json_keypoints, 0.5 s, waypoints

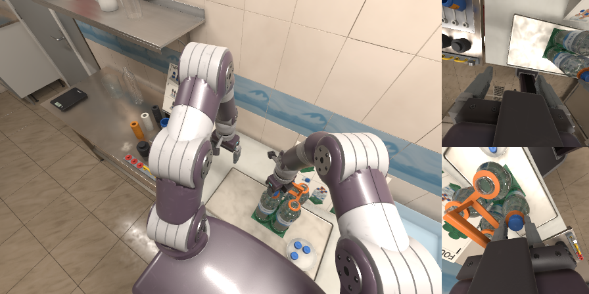R 399 43 311, 0 0 -100, -89 46 0, 38. L 401 280 377, 1 0 -100, -1 -100 0, 94. Base. Camera 5 42 1058, 49 32 -81, 55 -84 0
{"right": {"points": [398.8, 43.7, 431.4, 425.1, 30.2, 311.5, 373.3, 56.8, 311.3]}, "left": {"points": [400.1, 279.9, 497.5, 400.4, 222.9, 377.5, 401.9, 336.5, 377.4]}, "base": [0.0, 0.0, 0.000]}

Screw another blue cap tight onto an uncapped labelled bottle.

{"right": {"points": [381.3, -13.6, 465.4, 408.4, -30.1, 345.5, 355.4, 2.3, 345.2]}, "left": {"points": [399.7, 279.8, 497.3, 400.1, 222.8, 377.3, 401.7, 336.8, 377.3]}, "base": [0.0, -0.1, 0.000]}
